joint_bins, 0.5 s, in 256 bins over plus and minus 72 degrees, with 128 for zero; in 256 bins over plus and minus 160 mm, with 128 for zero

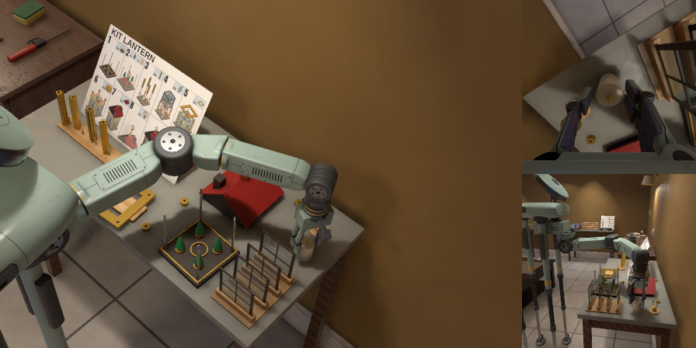R joints 16 99 96 60 79 89 54, 687 -467 64, -1 0 -100, -79 62 0, 52. Torso joints 618. Base. Camera -303 -812 1504, 59 30 -75, 54 -84 8

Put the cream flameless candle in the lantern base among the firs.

128 128 129 128 129 127 128 76 128 128 128 128
